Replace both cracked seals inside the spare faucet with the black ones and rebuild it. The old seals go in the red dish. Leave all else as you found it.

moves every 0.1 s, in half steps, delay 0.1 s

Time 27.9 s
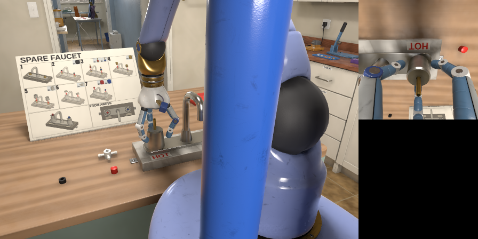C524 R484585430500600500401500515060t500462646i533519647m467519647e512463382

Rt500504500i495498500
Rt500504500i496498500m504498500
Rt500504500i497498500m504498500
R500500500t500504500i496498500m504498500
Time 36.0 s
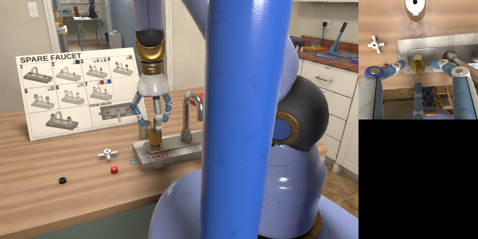C524 R484576430500600501597500477061t500461647i534519647m467519647e494464366

R499524502
R499530502t500505500i496498500
R497530501499500502500i497498499m503498499
R499524502t500506499i493496498m507496498
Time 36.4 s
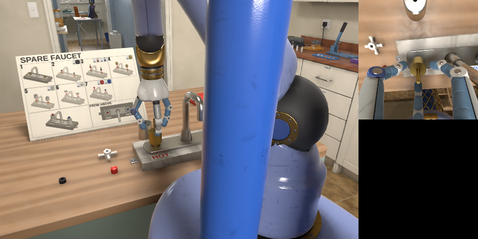C524 R484581430500600501597500477052t500466647i530517647m471516647e492467369

R499514502t500501500i499499500m501500500
R500506500i500500501
Rm497502501
hold
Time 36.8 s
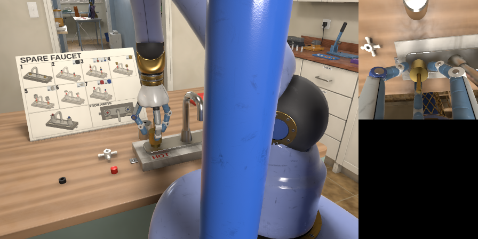C524 R483584430500600500597500477047t500468647i528516646m473516647e492468370

hold
Rt500505500i495497500m504497500
hold
Rt500505500m505497500
Rt500505500i495497500m505498500
